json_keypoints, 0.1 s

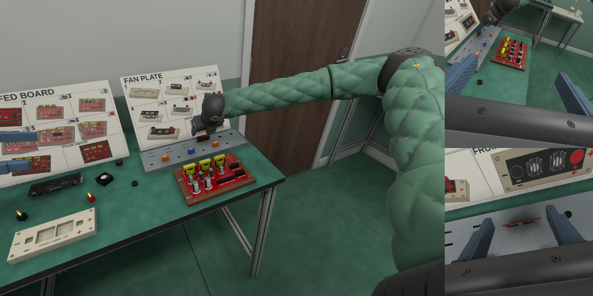R 860 -309 71, 62 -1 -78, -1 -100 0, 74. L 634 161 280, 6 -96 -27, -100 -7 4, 110. Base. Camera 140 -39 546, 72 -36 -59, -45 -90 0
{"right": {"points": [784.7, -307.8, 164.4, 860.1, -262.1, 70.4, 859.2, -355.8, 70.9]}, "left": {"points": [627.1, 276.7, 312.0, 569.0, 156.7, 282.8, 698.6, 165.8, 277.1]}, "base": [0.0, 0.0, 0.000]}

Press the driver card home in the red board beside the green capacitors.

{"right": {"points": [784.3, -307.8, 153.0, 859.7, -262.2, 59.1, 858.7, -355.9, 59.5]}, "left": {"points": [627.4, 276.8, 311.7, 569.3, 156.8, 282.4, 698.9, 165.9, 276.9]}, "base": [0.1, 0.0, 0.000]}
